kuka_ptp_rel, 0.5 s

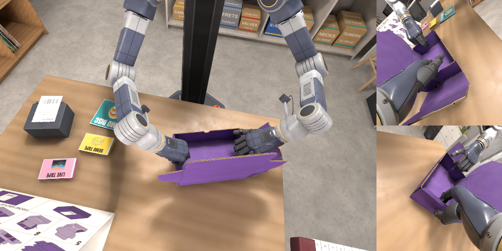R joints 28 45 -44 73 65 -90 -79, 531 -119 803, 16 0 -99, -10 99 -2, 3, tips 16 39 123, 22 57 124, 8 57 124, -10 43 56, -22 42 51. L joints 44 52 -67 80 81 -82 -60, 495 141 811, 0 -2 -100, -11 99 -2, 0, tips 64 -96 80, 23 -68 98, 5 -70 103, -13 -65 98, -30 -58 85. Torso joints 516. Base. Camera 786 -120 1475, -50 6 -86, 3 100 5

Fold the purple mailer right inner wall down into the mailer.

R: PTP_REL {A1 0.65, A2 -0.50, A3 2.72, A4 -3.20, A5 4.83, A6 -0.57, A7 -3.42}
R: GRIP(0.1)
